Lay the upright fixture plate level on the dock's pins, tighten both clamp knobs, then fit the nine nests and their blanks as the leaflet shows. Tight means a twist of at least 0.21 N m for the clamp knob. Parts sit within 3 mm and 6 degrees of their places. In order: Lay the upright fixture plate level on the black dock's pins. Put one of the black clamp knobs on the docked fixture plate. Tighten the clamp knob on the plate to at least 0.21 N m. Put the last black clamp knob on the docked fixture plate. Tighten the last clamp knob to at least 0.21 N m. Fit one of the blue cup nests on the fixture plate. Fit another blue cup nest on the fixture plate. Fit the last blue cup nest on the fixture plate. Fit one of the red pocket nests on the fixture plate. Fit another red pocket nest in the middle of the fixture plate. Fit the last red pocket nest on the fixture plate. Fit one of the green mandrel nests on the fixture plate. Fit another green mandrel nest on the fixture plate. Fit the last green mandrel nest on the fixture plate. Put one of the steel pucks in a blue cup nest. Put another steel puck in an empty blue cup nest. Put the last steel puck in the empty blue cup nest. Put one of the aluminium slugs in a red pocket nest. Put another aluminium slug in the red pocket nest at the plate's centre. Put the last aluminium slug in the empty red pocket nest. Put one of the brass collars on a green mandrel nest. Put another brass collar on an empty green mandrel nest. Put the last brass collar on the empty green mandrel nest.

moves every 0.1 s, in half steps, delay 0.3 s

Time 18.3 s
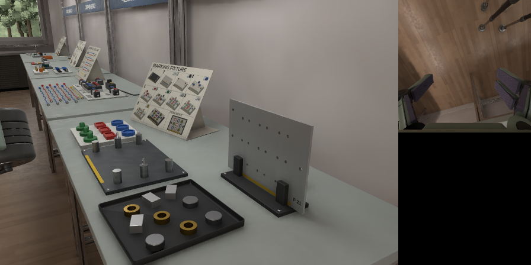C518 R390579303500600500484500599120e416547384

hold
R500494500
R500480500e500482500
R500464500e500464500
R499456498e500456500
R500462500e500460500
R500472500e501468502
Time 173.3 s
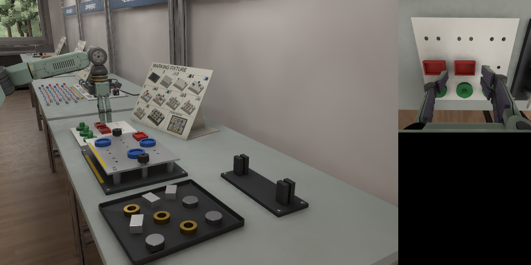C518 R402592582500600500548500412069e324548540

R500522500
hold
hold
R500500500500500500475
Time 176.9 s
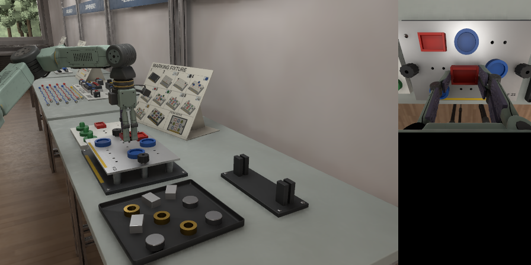C518 R443585507500600501547501412055e358532539

hold
hold
hold
R500502500
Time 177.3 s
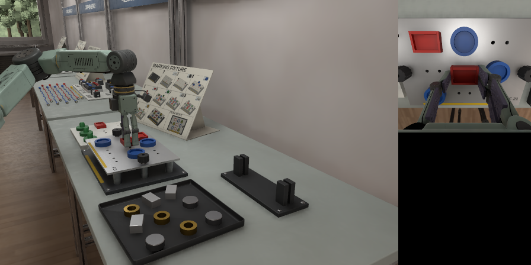C518 R443588507500600500547500412055e358533540

R500506500
R500508500
R500508500
R500508500500498500500
R500510500
R500510500500500500500
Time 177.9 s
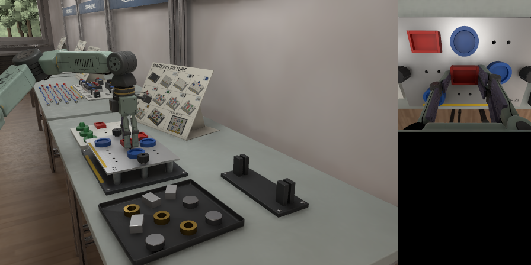C518 R443590507500600500547500412055e358534540

R500508500
R500506500
hold
hold
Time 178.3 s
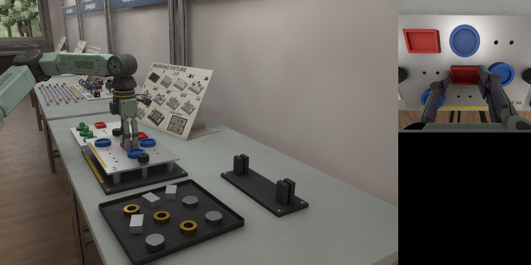C518 R443592507500600500548500412055e359535540

R500502500500500500514
R500502500500500500510
hold
hold
R500488500
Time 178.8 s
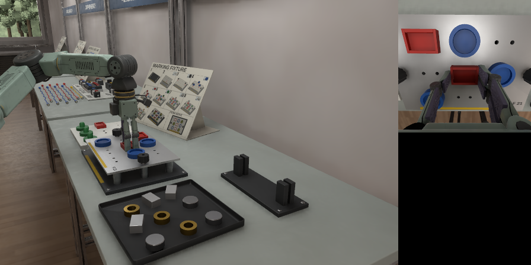C518 R443592507500600500548500412056e359535540

R500466500
R494448513
R480442537
R466454561500500500505
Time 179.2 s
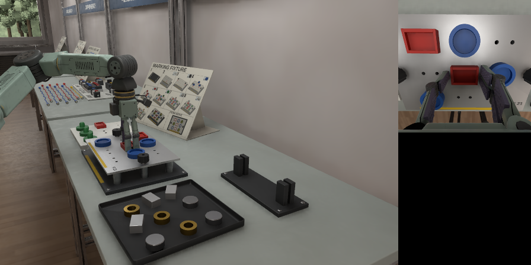C518 R443592507500600500548500412065e359535540

R456476579
R450494589
R449502595
R450502594
